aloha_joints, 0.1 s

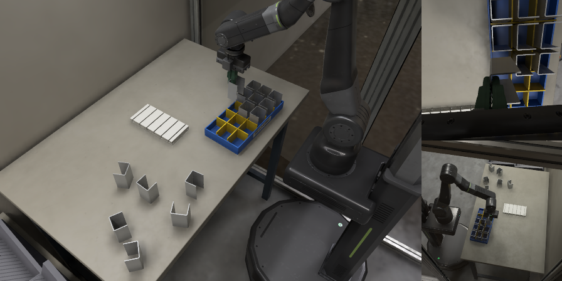R joints -7 26 98 0 56 99, 480 -17 160, 1 0 -100, -100 3 -1, 2. Torso joints 484. Base. Camera -22 839 960, 38 -54 -75, -82 -57 0
[-0.115, 0.446, 1.709, -0.001, 0.980, 1.719, 0.01, 0.484, 0.000, 0.000, 0.000]

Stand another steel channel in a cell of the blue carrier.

[-0.116, 0.443, 1.728, 0.003, 0.967, 1.746, 0.00, 0.484, 0.000, 0.000, 0.000]
